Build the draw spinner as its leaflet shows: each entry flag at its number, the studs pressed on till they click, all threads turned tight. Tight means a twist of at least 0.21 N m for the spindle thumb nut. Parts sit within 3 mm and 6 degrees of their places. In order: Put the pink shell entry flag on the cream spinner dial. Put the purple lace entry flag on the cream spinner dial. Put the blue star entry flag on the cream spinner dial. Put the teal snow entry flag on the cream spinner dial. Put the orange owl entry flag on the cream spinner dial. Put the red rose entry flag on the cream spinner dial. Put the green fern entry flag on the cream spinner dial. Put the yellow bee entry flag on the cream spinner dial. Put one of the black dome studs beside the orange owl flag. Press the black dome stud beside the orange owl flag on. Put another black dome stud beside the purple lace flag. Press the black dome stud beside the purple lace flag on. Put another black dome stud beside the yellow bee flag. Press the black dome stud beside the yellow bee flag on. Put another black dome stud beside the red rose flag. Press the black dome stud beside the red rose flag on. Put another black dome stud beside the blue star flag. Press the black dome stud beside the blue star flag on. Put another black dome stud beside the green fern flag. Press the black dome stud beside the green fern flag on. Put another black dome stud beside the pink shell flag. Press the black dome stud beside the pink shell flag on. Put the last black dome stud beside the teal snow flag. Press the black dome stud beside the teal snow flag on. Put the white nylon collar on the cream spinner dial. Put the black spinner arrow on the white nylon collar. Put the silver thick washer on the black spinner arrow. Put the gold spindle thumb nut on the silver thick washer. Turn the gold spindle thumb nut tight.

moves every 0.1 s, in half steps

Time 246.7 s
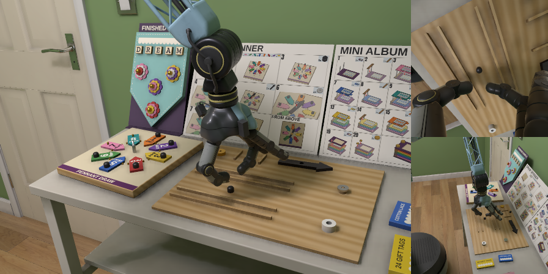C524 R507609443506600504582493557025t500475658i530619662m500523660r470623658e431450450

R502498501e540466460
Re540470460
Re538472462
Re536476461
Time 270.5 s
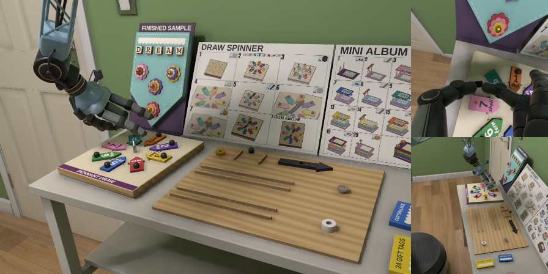C524 R422608523533585541591483462009t500482658i530610668m500514660r470611667e446455444

R509496492497500501500e512496489
R521494481492500504500
R541494465486500506500
R558494449480500508500
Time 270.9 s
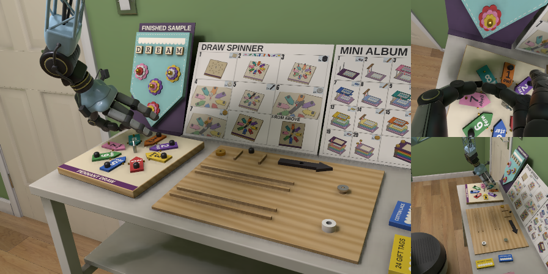C524 R428607518530589535592483463009t500482658i530610668m500514660r470611667e448452441

R575496436474502510500e533466456
R587496425469502511500e541472450
R591498420467502512500e551484445
R591498420467502512500e561498440
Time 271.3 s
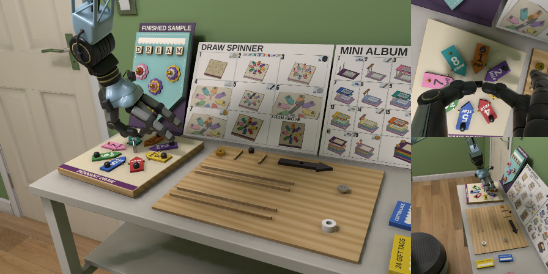C524 R444606504524595517592483466009t500482658i530610668m500514660r470611667e457446430

R593500419467502512500
R593502419466502514500
R592500418466502514500
R591500418466502514500
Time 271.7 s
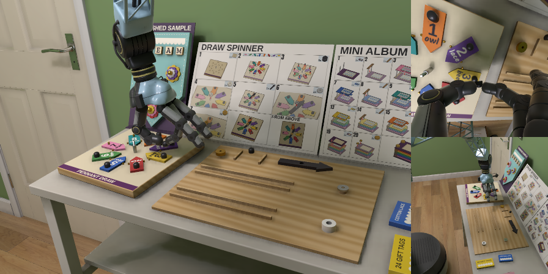C524 R464606486515599494593483469009t500482658i530610668m500514660r470611667e472450417

R592500418467502512500
R593502421467502512500
R591502420467502512500
R592502418466502514500
